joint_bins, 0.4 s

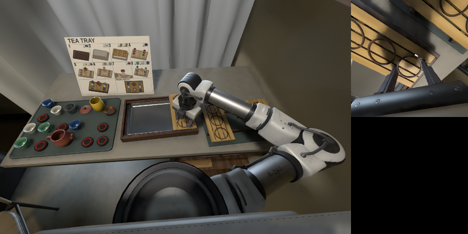R joints 77 85 -92 130 -95 89 -85, 603 -69 60, 3 3 -100, -66 -75 -5, 59. Torso joints 624. Base. Camera 241 -4 605, 58 -4 -82, -6 -100 0

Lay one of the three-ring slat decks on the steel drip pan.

125 129 127 123 133 131 126 116 128 128 128 128
